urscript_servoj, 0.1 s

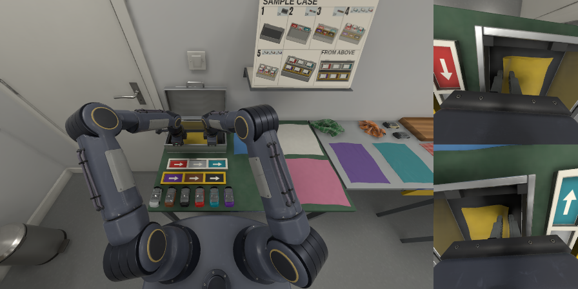R joints -31 65 -12 70 -15 48 -56, 574 26 30, 13 -1 -99, -99 0 -13, 13. L joints 9 50 13 85 -43 46 -62, 574 208 31, 14 0 -99, 99 0 14, 13. Torso joints 499. Base. Head 0 52. Camera 49 1 705, 61 0 -79, 0 -100 0
servoj([-0.5354, 1.1421, -0.2094, 1.2196, -0.2541, 0.8349, -0.9735]) # right
rq_move(225) # right
servoj([0.1570, 0.8699, 0.2292, 1.4760, -0.7539, 0.8023, -1.0789]) # left
rq_move(225) # left
set_torso([0.499])
set_base([0.000, 0.000, 0.0000])
set_head([0.0010, 0.9090])

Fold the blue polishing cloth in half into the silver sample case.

servoj([-0.5308, 1.1157, -0.1961, 1.2183, -0.2501, 0.8653, -0.9917]) # right
servoj([0.1451, 0.8512, 0.2342, 1.4650, -0.7394, 0.8446, -1.0792]) # left
set_base([0.000, 0.000, -0.0001])
